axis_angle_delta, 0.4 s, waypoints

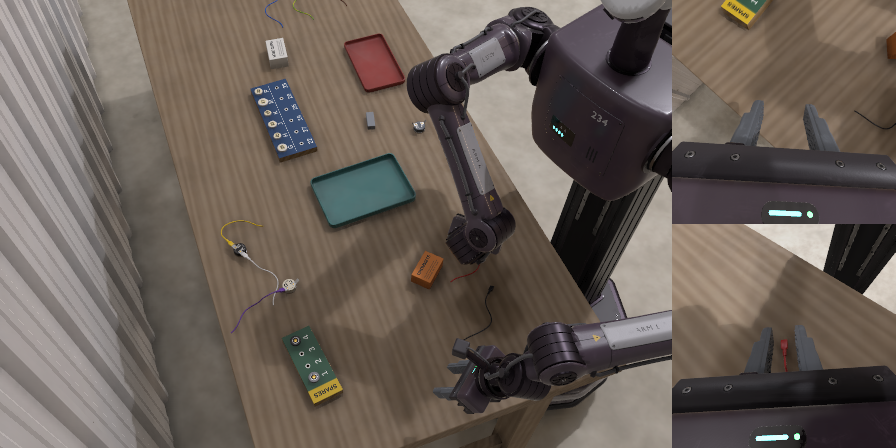R 286 -55 50, -65 -34 -68, -46 89 0, 24. L 618 193 136, 21 -53 -82, -93 -36 0, 44. Base. Camera 1031 511 1380, -30 -48 -82, -81 58 -4

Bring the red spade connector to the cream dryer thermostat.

right position: -0.2 -0.5 -3.4
left position: -0.1 0.0 0.0
base: 0.0 0.0 0.0
